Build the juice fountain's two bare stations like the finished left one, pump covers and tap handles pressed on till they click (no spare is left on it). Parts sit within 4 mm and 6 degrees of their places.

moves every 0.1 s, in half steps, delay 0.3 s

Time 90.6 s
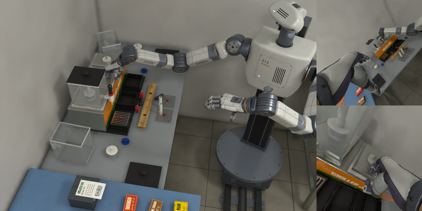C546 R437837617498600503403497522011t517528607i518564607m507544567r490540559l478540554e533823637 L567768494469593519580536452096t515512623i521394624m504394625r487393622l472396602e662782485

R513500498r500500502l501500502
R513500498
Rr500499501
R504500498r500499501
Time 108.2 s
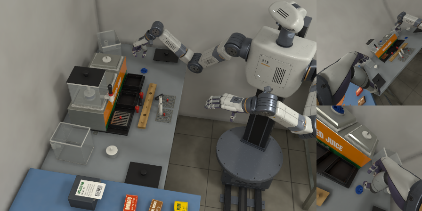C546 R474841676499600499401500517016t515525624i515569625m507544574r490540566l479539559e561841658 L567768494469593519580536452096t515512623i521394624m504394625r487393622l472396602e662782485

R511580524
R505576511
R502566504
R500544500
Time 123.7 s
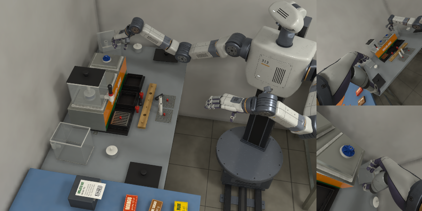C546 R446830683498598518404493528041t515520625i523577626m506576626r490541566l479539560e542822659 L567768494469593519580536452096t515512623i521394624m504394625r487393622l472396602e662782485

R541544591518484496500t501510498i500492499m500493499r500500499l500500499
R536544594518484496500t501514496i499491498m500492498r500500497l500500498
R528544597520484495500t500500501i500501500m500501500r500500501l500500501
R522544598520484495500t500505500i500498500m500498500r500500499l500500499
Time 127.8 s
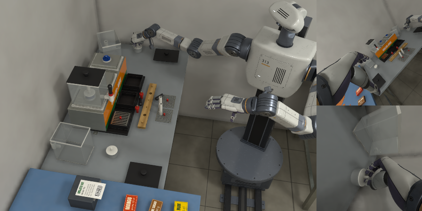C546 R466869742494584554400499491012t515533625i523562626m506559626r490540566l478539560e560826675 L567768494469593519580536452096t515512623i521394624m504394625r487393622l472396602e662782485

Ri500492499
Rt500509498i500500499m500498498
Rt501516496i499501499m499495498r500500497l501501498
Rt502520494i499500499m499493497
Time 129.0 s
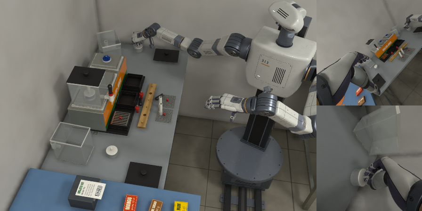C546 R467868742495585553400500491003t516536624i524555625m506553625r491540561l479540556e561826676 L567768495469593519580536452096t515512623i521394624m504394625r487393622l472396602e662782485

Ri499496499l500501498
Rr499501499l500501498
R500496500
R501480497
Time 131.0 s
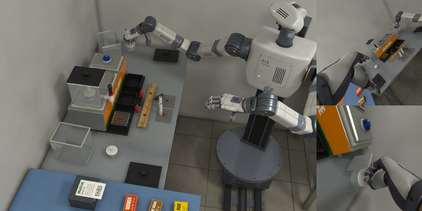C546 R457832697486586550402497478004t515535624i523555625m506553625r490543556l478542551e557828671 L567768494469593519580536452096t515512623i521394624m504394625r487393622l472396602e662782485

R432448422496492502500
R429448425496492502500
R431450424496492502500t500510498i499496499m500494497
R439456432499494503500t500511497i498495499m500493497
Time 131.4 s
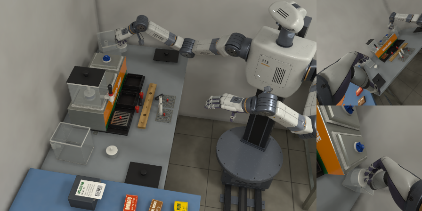C546 R445821681483586548404496473004t515535624i524555625m506553625r490543556l478542551e546819667 L567768494469593519580536452096t515512623i521394624m504394625r487393622l472396602e662782485

R447462443499494503500t500512496i498494498m500493496
R463478460
R476496474498496501500
R488520488t500511497i499496499
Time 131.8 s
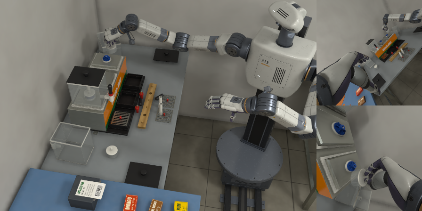C546 R431811666480587545405495468004t515535624i524555625m506553625r490543556l478542551e535805663 L567768494469593519580536452096t515512623i521394624m504394625r487393622l472396602e662782485

R494532496t499509498i500497499m500495498
R499530498
R500516500
R500504500i499497499m499494497
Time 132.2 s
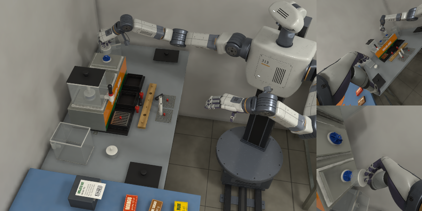C546 R425809660479587545406494466004t515535624i523555625m506553625r490543556l478542551e532798662 L567768494469593519580536452096t515512623i521394624m504394625r487393622l472396602e662782485

hold
hold
hold
hold
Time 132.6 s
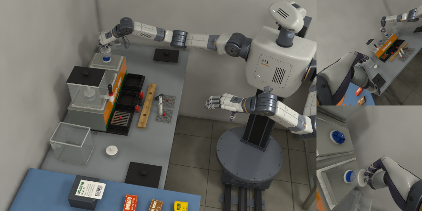C546 R425813660479587544406494466004t515535625i524555625m507553625r490543556l478542551e533800662 L567768494469593519580536452096t515512623i521394624m504394625r487393622l472396602e662782485

R499506498496500502500
R501512497493500503500
R499520498
R500524500496500502500
R500528500
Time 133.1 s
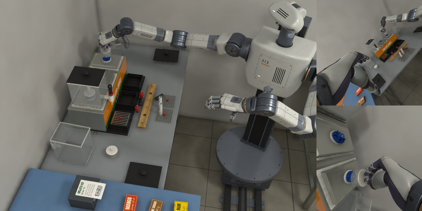C546 R425814660478587544406494466004t515535625i524555626m506553625r490543556l478542551e533801662 L567768494469593519580536452096t515512623i521394624m504394625r487393622l472396602e662782485

R500528500
R500526500
R500526500e504506505
R500518500
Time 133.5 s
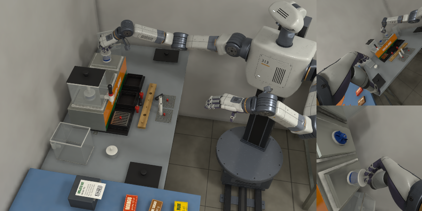C546 R425819659477588541406491466004t515535625i524555626m506553625r490543556l478542551e534805661 L567768494469593519580536452096t515512623i521394624m504394625r487393622l472396602e662782485

hold
Rt501510496m500493496
Rt501512496i499496498
R500504500t501513496i499495498m499492496
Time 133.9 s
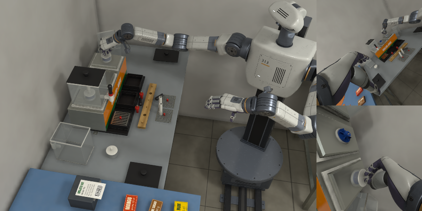C546 R425823659477588541406491466004t515535625i524555626m506553625r490543556l478542551e535806662 L567768494469593519580536452096t515512623i521394624m504394625r487393622l472396602e662782485

hold
Rt501513496i499496499
R500508500t502518493i498493497m500490494
R498514501t502519493i498492497m500489494
R499522503
R499528503
R499534503
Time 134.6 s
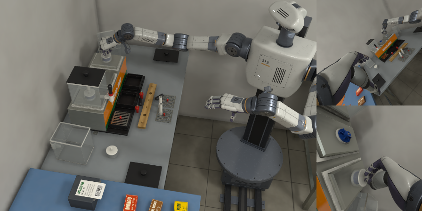C546 R425823659477588541406491466003t515536624i524554625m506553625r490543556l478542551e535806662 L567768494469593519580536452096t515512623i521394624m504394625r487393622l472396602e662782485

R497542504
R497544504t503520492i498492496m499491496
hold
hold
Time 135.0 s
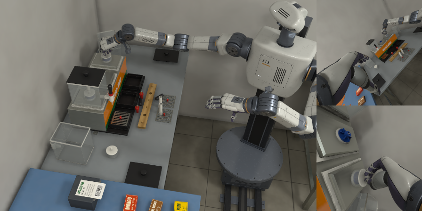C546 R425823659475588541407490466002t514536624i524554625m507553624r490543556l478542551e535807662 L568768494469593519580536452096t515512623i521394624m504394625r487393622l472396602e662782485

R497542504
hold
hold
R497532504t503515495i499494498m499493497
R497524504t502512497i499495499m500495498
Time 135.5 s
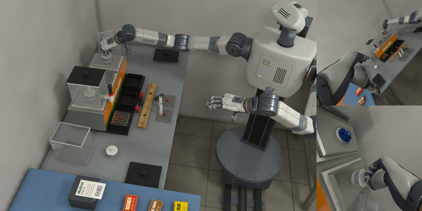C546 R425824659474588541407489466003t514536624i524554624m506553625r490543556l478542551e535807662 L568768494469593519580536452096t515512623i521394624m504394625r487393622l472396602e662782485

R498514501t502510497i499496499m500496498
R498506501t502508498i499497500m500496499
R498498501t502508498i499498499m500497499
R500494500t501507498r500500501l500500501
R500492500t501506498r500499501
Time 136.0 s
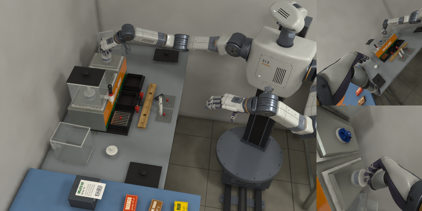C546 R425824659476588541406490466003t514535624i524554625m506553625r490543556l478542551e535807662 L568768494469593519580536452096t515512623i521394624m504394625r487393622l472396602e662782485

R499492498t500505499i500498500m500498499r500499502l501499502
R499492498r500499502l501499502
Rr500499502l501499502
Rr500499502
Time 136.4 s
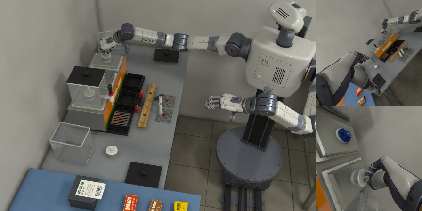C546 R425823659477588541406491466005t515535624i523555625m506553625r490543557l478542552e535806662 L567768494469593519580536452096t515512623i521394624m504394625r487393622l472396602e662782485

R500496500
hold
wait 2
R500500500t499503499i500499499m500500501
R500498500t500499500i500499500m500501500
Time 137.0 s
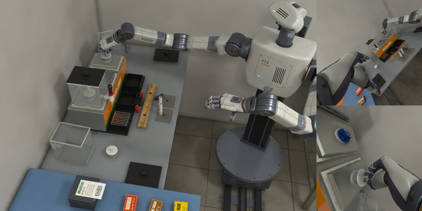C546 R425822659477588541406491466005t515534625i524555626m506552625r490541560l479541554e535806662 L567768494469593519580536452096t515512623i521394624m504394625r487393622l472396602e662782485

R500482500t500498500i500502500m500502500
R500462500t500496500i500505500m500505500
R502450499t500491500i500512500m500512500r500500502l500499501
R502450499t500495500i500510500m500511500l500498503
R500466500m500508500r500500503l500499504
R500482500i499501500r499500503l500500504
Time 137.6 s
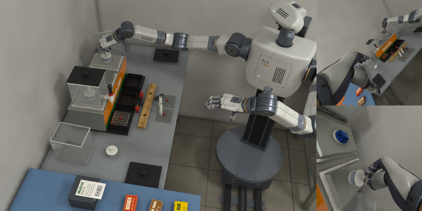C546 R425819659477588541406491466008t515532625i524557626m506554625r490541560l479541554e534804662 L567768494469593519580536452096t515512623i521394624m504394625r487393622l472396602e662782485

Rl500500502
Rr500500502l500500502
hold
Rr500500501
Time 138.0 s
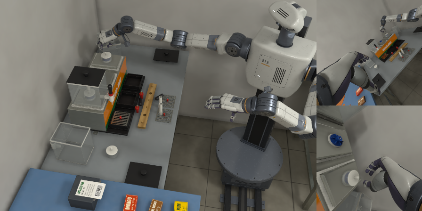C546 R425811659477588541406491466024t515527625i524566626m506565625r490541563l478539558e533800662 L567768494469593519580536452096t515512623i521394624m504394625r487393622l472396602e662782485

Rr500499501
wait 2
B504501500
B515506500
B530512500
B543516500
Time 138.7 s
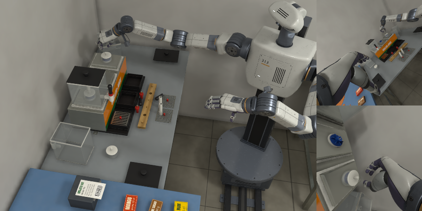C546 R425811659477588541406491466024t515527625i523566626m506565625r490540566l478539560e533800662 L567768494469593519580536452096t515512623i521394624m504394625r487393622l472396602e662782485

B549519500
R497500495 B547519499
B538515499
B524509500
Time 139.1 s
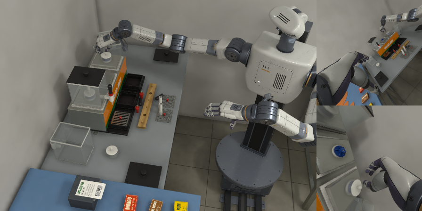C546 R422811645477588541406491466024t515527625i523566626m506565625r490540566l478539560e530800650 L565768480469593518580536452096t515512623i521394624m504394625r487393622l472396602e660782473

hold
hold
hold
hold
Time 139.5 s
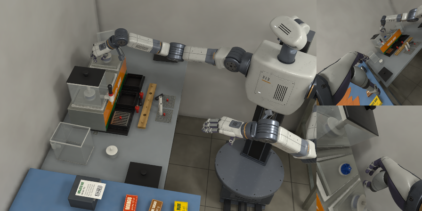C546 R420811629477588541406491466024t515527625i523566626m506565625r490540566l478539560e527800633 L562769464469593519580536452096t515512623i521394624m504394625r487393622l472396602e656782456

hold
hold
hold
hold
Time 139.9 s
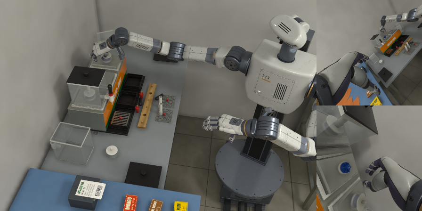C546 R420811631477588541406491466024t515527625i523566626m506565625r490540566l478539560e527800633 L562768466469593519580536452096t515512623i521394624m504394625r487393622l472396602e656782456

hold
hold
R502476499i500501500m500502501
R504452500
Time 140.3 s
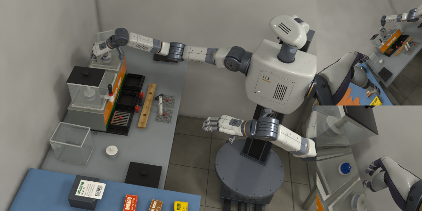C546 R420811631477588541406491466024t515527625i523566626m506565625r490540566l478539560e527800633 L562768466469593519580536452096t515512623i521394624m504394625r487393622l472396602e657782456

R514438498m500501500
R528444493
R546454489
R563466488
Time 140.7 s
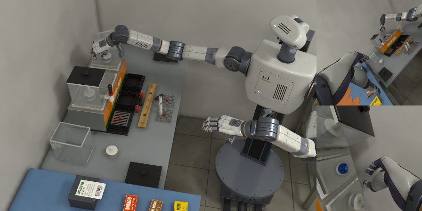C546 R420805631477588541406491466025t515527625i523567626m506567626r490540566l478539560e527798633 L562768466469593519580536452096t515512623i521394624m504394625r487393622l472396602e656782456

R583474487
R596478483
R591484477499502498500
R576490469496504497500e515528504
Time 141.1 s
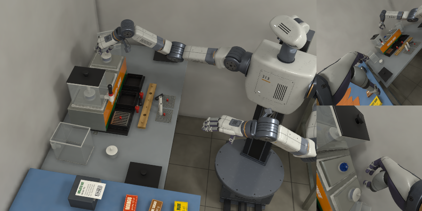C546 R430797628477588541406491466025t515527625i523567626m506567625r490540566l478539560e528801633 L562768466469593519580536452096t515512623i521394624m504394625r487393622l472396602e656782456

R553498457494508496500e508514503
R537504447490510498500
R518510430486514498500
R503514412483516497500
